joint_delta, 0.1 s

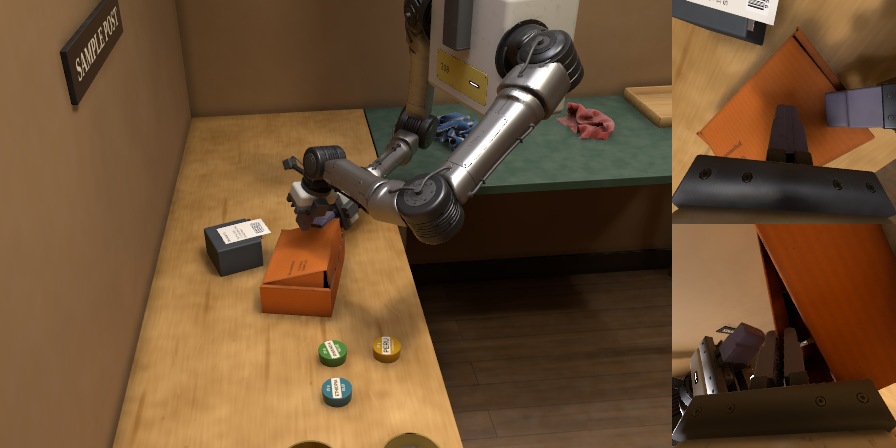R joints -9 18 -35 108 -26 -14 -38, 415 -58 102, 86 48 -20, -30 14 -94, 6. L joints 57 19 -87 100 -133 70 -2, 466 -32 142, 23 -26 -94, -97 -12 -21, 0. Torso joints 470. Base. Camera 936 1308 985, -33 -79 -51, -92 39 -2

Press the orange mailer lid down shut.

R498501499499503501503494 L490490497456496461469501 B500500500
